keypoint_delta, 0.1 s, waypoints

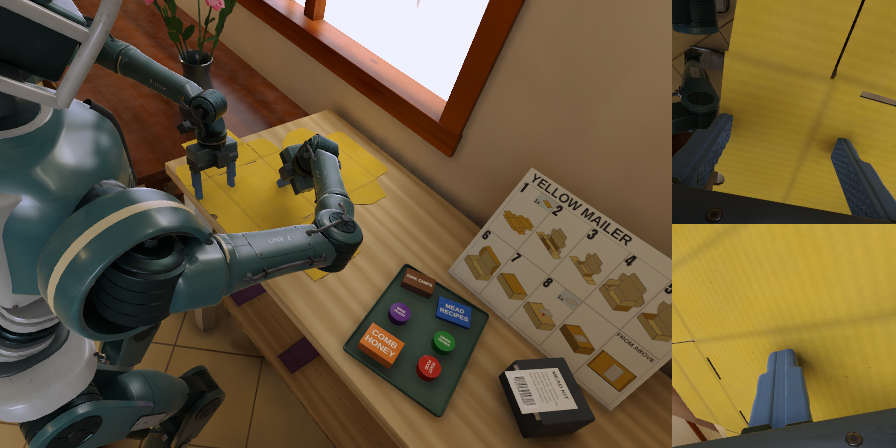R -1 756 849, -37 85 38, 47 52 -71, 0. L -161 754 795, 8 98 -17, 71 6 70, 81. Base. Camera 773, 13 71 69, 98 -18 0

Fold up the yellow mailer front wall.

R502507491485502483489502485 L503507459490502504515499494 B500501500
